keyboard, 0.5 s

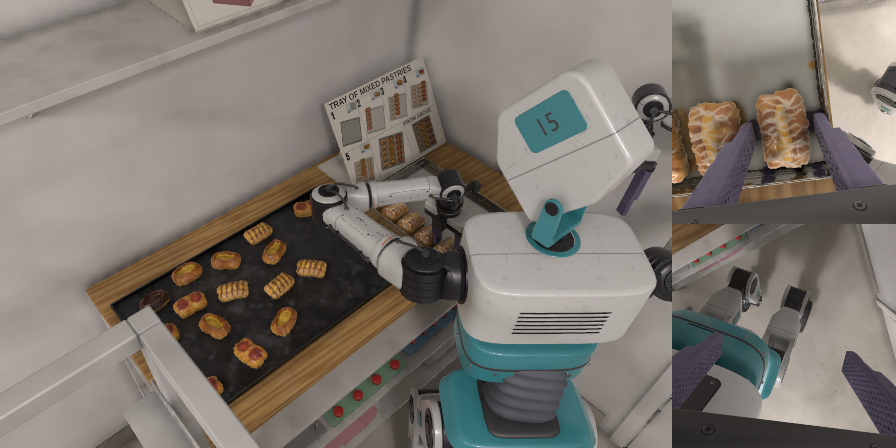R 585 868 896, -13 98 -15, 98 16 16, 128. L 315 1158 1042, 13 98 11, 66 0 -75, 62. Base. Camera 1183, 0 72 70, 100 0 0

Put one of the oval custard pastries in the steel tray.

L> a19 r45 s1 q1
